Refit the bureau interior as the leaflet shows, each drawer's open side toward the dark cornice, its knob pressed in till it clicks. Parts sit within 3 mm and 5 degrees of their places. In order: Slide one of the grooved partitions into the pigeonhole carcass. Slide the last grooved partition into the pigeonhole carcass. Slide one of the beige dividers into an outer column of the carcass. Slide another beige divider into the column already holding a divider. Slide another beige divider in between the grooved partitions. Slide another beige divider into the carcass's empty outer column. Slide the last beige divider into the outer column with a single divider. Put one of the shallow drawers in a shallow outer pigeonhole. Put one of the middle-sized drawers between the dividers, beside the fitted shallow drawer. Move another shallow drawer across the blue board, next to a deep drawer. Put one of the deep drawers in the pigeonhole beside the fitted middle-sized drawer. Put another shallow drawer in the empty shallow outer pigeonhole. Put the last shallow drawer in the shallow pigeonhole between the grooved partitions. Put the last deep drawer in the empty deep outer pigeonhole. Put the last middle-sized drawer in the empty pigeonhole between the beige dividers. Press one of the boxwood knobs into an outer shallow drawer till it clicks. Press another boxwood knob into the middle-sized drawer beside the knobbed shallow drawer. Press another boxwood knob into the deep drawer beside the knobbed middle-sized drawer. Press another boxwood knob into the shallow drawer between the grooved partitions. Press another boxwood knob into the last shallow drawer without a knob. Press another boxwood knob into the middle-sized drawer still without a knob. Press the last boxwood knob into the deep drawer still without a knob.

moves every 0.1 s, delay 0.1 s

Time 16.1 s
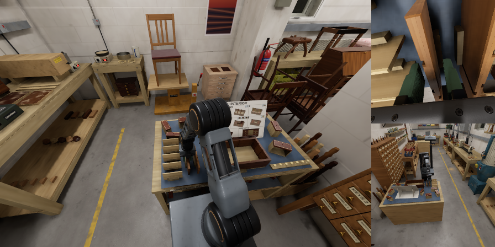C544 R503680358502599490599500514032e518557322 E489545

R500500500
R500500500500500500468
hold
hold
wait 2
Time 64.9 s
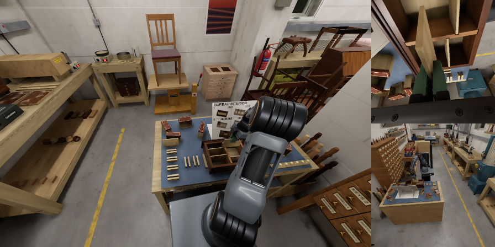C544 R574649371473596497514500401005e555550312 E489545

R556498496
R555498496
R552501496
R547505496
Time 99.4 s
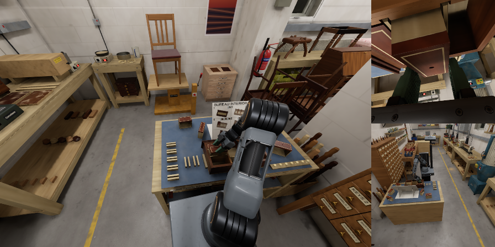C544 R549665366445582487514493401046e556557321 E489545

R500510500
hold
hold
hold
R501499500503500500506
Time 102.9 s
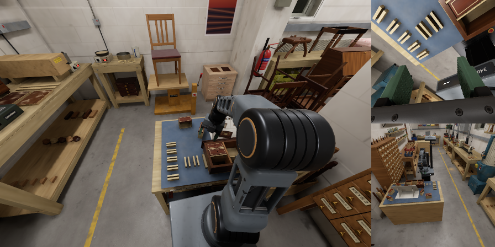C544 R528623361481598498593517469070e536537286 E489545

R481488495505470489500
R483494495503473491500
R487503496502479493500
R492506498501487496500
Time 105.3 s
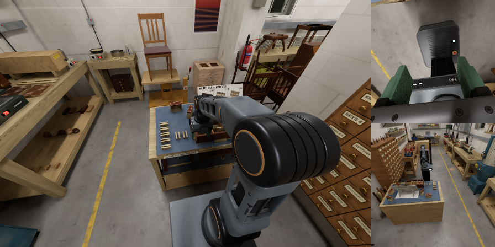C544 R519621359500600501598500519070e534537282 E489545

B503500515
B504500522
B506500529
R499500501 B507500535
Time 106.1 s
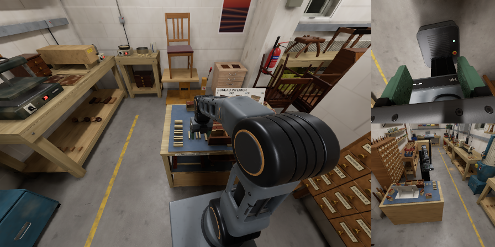C544 R519621359500600501598500519070e534537282 E489545

B512501562
B512501566
B513501570
R499500500 B514501574
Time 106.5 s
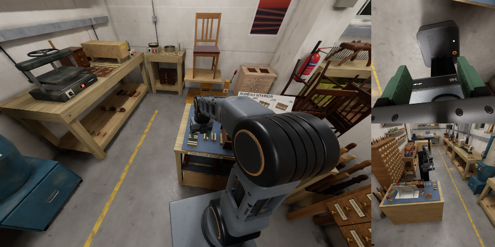C544 R519621359500600501598500519070e535537281 E489545

B515501577
B515501580
B515501582
B515502583
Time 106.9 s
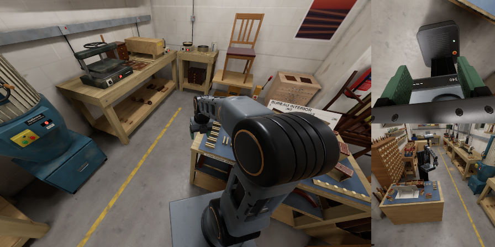C544 R518621359500600501598500519070e535537281 E489545

B516502584
B516502584
B516502583
B516502582
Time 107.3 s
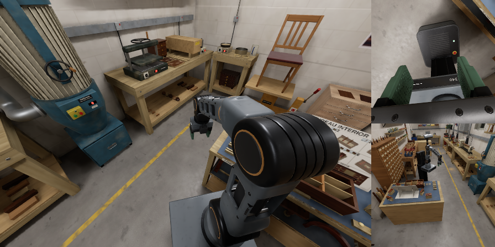C544 R518621359500600501598500519070e535537281 E489545

B515502581
B515502580
B515502578
B514501574
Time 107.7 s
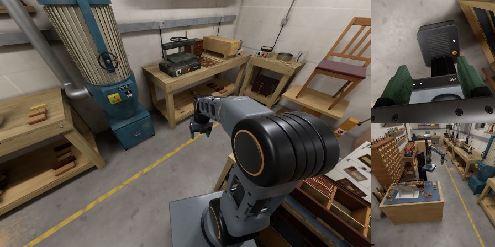C544 R518621359500600501598500519070e535537281 E489545

B513501570
B512501568
B512501564
B511501558
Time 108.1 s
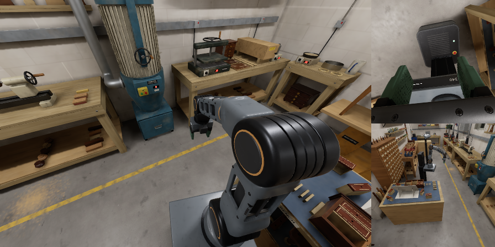C544 R518621359500600501598500519070e535537281 E489545

B510501553
B509501548
R501500500 B508501543
B506501537
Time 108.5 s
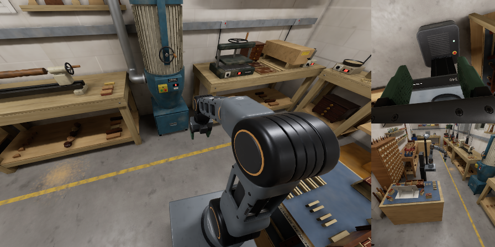C544 R519621359500600501598500519070e534537281 E489545

B505501530
B504501524
B503501517
R501500500 B502501511
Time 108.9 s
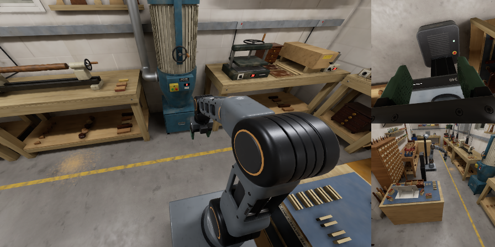C544 R519621359500600501598500519070e534537282 E489545

B502501505
B510501501
B526501500
B540501496
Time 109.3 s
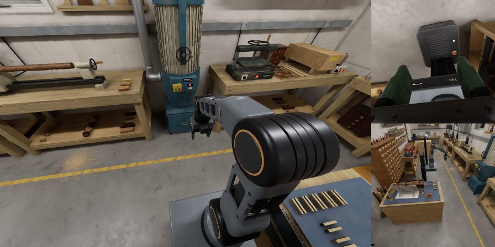C544 R519621359500600501598500519070e534537281 E489545

B548500492
B549500492
B542500493
B529500494
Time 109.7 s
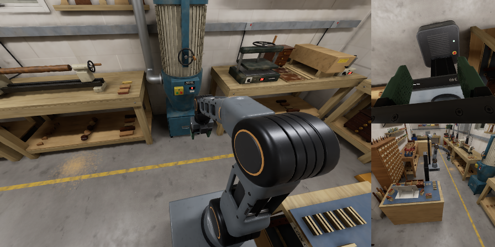C545 R519621358500600501598500519070e534537279 E489545

B513500494
B505500493
B505500495
B510500493
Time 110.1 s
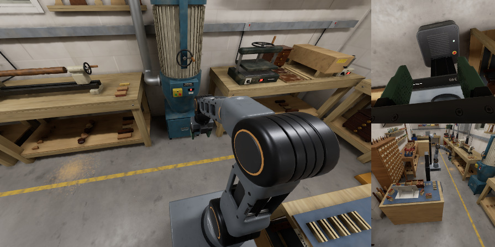C544 R519621359500600501598500519070e534537282 E489545

B515499487
B520499482
B524499478
R500500501 B528499474
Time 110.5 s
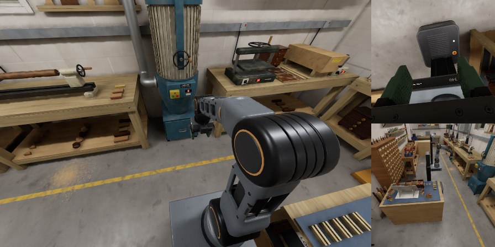C544 R519621359500600501598500519070e534537282 E489545

B533498469
R501500501 B537498466
B540498464
B544498462
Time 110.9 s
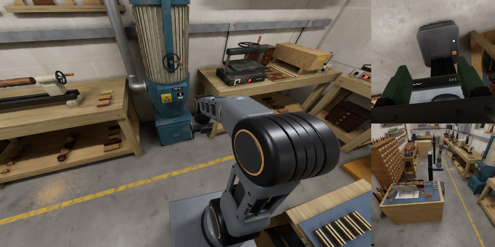C544 R519621359500600501598500519070e534537282 E489545

B548497459
B551497457
B555497456
B558497454
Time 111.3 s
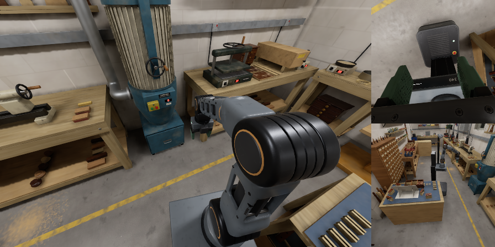C544 R519621359500600501598500519070e534537282 E489545

B561496451
B563496449
B565496449
B567496448
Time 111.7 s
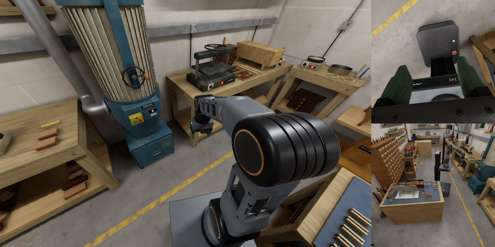C544 R519621359500600501598500519070e534537278 E489545

B569496446
B571496444
B572495442
B574495441
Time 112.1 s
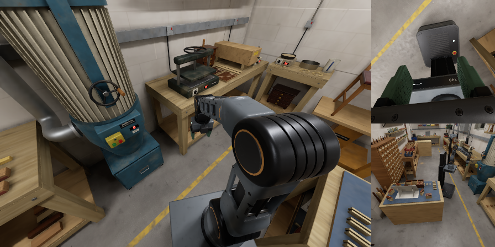C544 R519621359500600501598500519070e534537278 E489545

B575495442
B574495442
B575495440
B575495441
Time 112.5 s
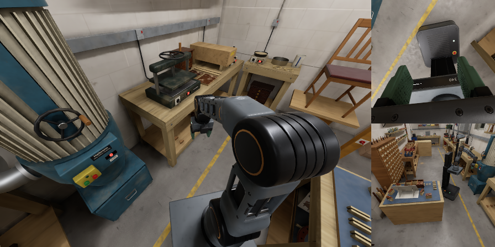C544 R519621359500600501598500519070e534537278 E489545

B575495441
B574495441
B573496443
B572496444
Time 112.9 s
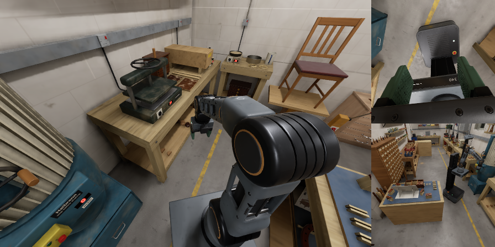C544 R519621359500600501598500519070e534537278 E489545

B571496444
B569496445
B567496448
B566497449
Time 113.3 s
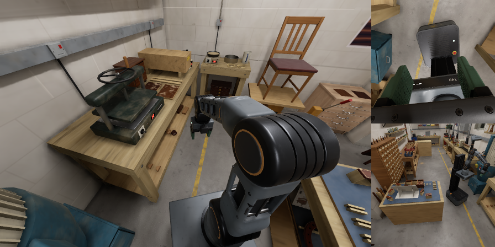C544 R519621359500600501598500519070e534537278 E489545

B564497451
B560497453
B557497455
B555498458
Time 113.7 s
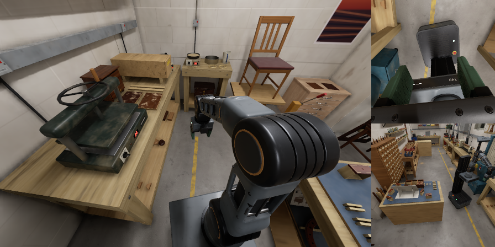C544 R519621359500600501598500519070e534537282 E489545

B552498461
B549498463
B545498465
B541499469
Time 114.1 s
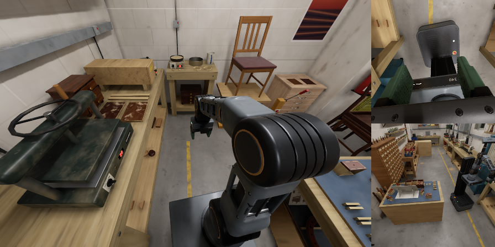C544 R519621359500600501598500519070e534537279 E489545

B537499473
B533499475
B529499478
B525500483
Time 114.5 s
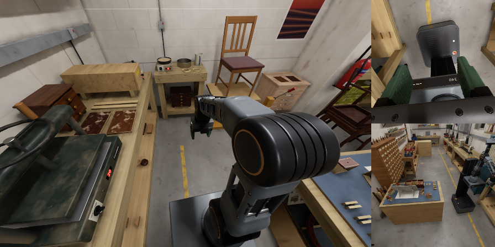C544 R519621359500600501598500519070e534537280 E489545

R499500499 B521500486
B517500488
B512500490
B507500494
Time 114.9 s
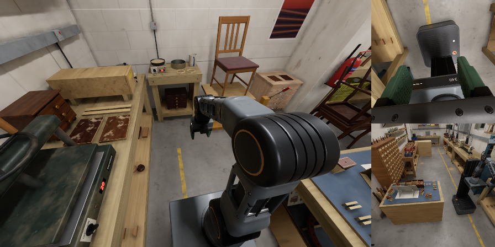C544 R519621359500600501598500519070e534537281 E489545

B503500495
B503500495
B506500493
B510500490
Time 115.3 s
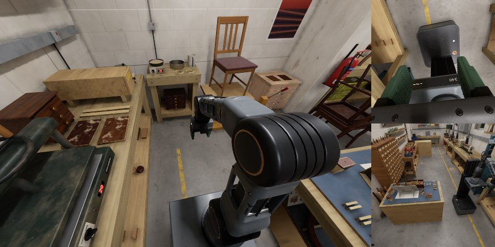C544 R519621359500600501598500519070e534537282 E489545

B514500487
B519500485
B523500482
R500500501 B528500479
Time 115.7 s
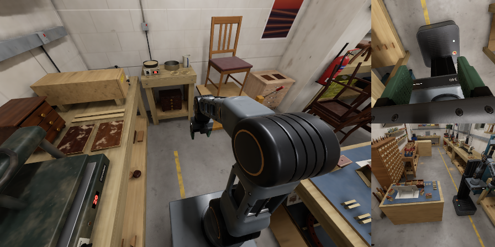C544 R519621359500600501598500519070e534537281 E489545

B532499475
R501500501 B536499472
B540499469
B543499467
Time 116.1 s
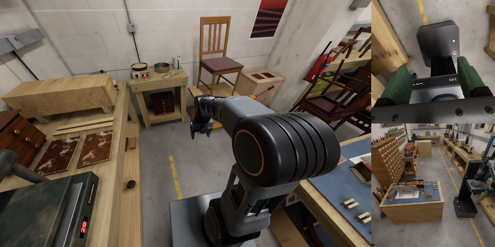C544 R519621359500600501598500519070e534537280 E489545

B547499462
B550498459
B554498455
B557498454
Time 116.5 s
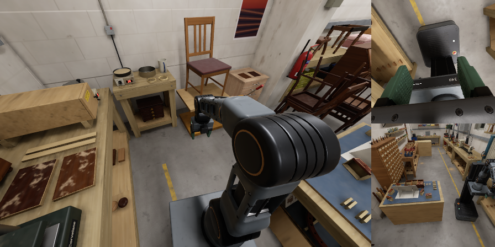C544 R519621359500600501598500519070e534537279 E489545

B560497452
B562497448
B564497448
B567497447
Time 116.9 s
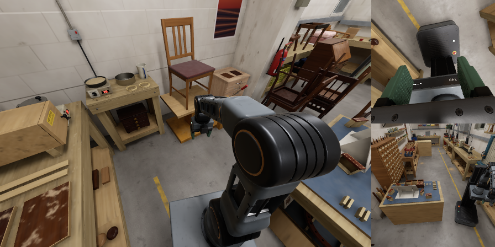C544 R519621359500600501598500519070e534537278 E489545

B569496444
B571496442
B572496443
B572496442
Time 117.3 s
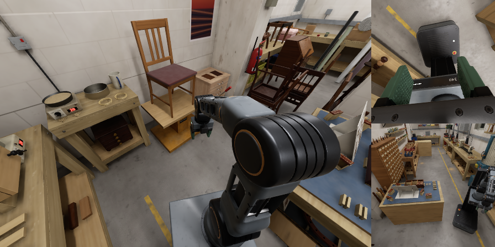C544 R519621359500600501598500519070e534537282 E489545

B573496440
B575495440
B576495440
B575495440
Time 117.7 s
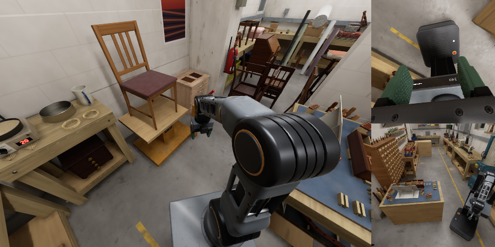C544 R519621359500600501598500519070e534537278 E489545

R501500500 B574496442
B574495441
B574495441
B573495442
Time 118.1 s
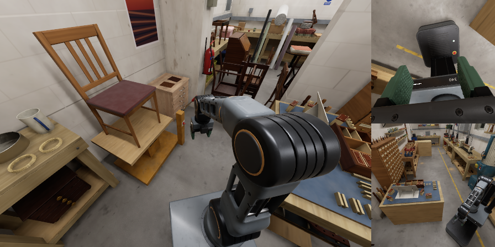C544 R519621359500600501598500519070e534537282 E489545

B571496445
B569496446
B568496447
B567496448
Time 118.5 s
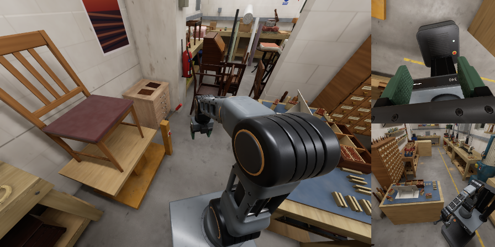C544 R519621359500600501598500519070e534537278 E489545

B564497451
B561497454
B559497455
B556498457
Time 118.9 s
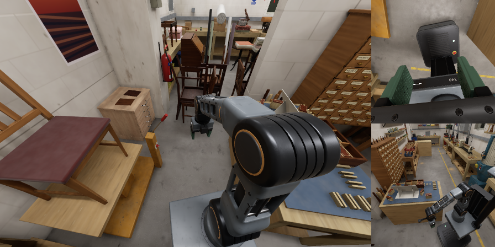C544 R519621359500600501598500519070e534537282 E489545

B553498461
B549498463
B546498465
R500500500 B542499469
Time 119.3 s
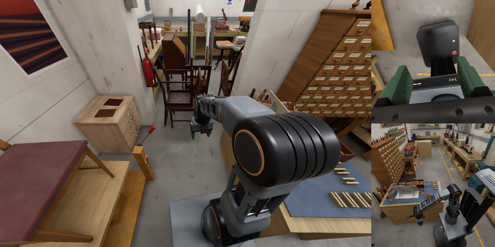C544 R519621359500600501598500519070e534537279 E489545

B539499472
B535499474
B531499476
B526500481
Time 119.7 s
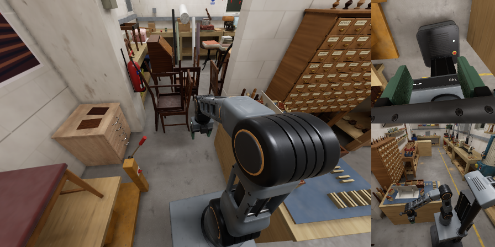C544 R519621359500600501598500519070e534537280 E489545

B522500485
R499500499 B518500487
B514500489
B509500492
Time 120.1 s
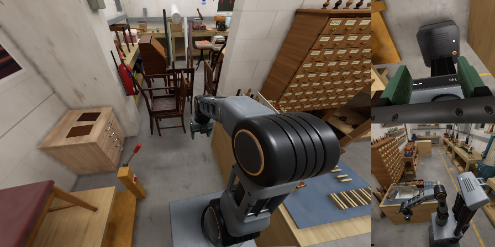C544 R519621359500600501598500519070e534537281 E489545

B505500495
B504500497
B510500498
B520500498
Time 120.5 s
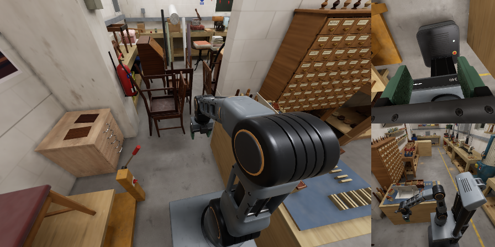C544 R519621359500600501598500519070e534537282 E489545

B530500500
B540500502
B549500503
B556500502
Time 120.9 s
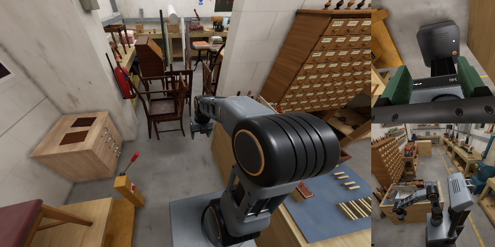C544 R519621359500600501598500519070e534537280 E489545

R500500501 B561500502
B565501501
B567501501
B566501500
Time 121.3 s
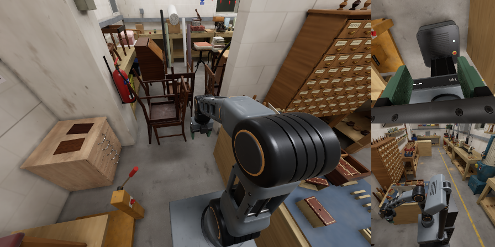C544 R519621358500600501598500519070e534537281 E489545

B565500499
B562500499
B556500499
B549500500
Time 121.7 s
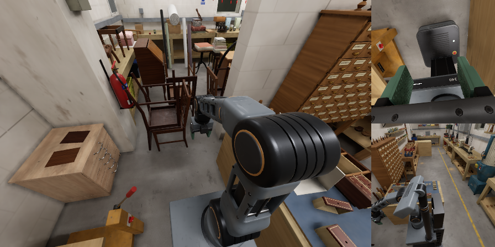C545 R519621358500600500598500519070e534537281 E489544

B541500500
B531500500
B521500500
B510500499
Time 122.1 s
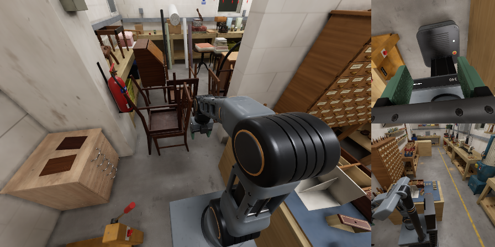C544 R519621358500600500598500519070e534537281 E489544

hold
hold
B500500500 E497500
E481503
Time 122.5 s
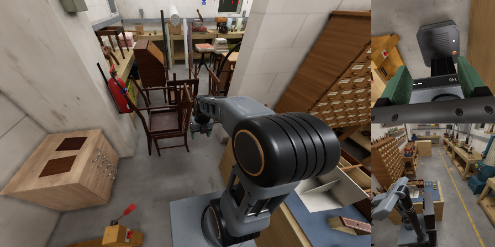C544 R519621359500600501598500519070e534537282 E489545

E454506
E421511
E390514
E366518
